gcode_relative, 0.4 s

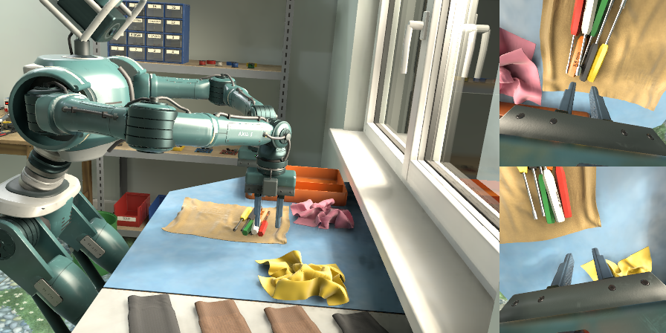R 529 -180 813, 0 1 -100, 100 0 0, 36. L 491 52 804, 1 0 -100, -100 7 -1, 27. Base. Camera 541 -1229 1242, -6 96 -28, 100 7 6

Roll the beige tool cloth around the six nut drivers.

T1 G91 G1 X9.3 Y20.4 Z-4.2
T2 G91 G1 X16.2 Y7.1 Z1.3 A0.1 B0.0 C0.8 S26.5
